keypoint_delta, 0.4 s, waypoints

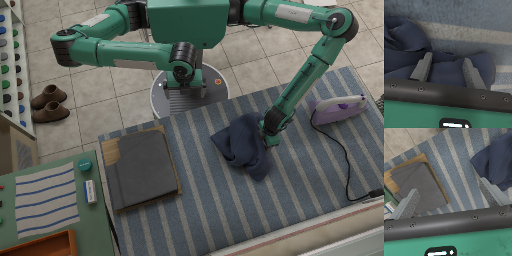R -30 876 487, 0 100 0, 100 0 6, 110. L 305 1193 405, -5 97 -22, 28 -20 -94, 56. Base. Camera 2037, -1 93 38, 100 1 0

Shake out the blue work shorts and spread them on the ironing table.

R500501499 L513504505503498492501502500
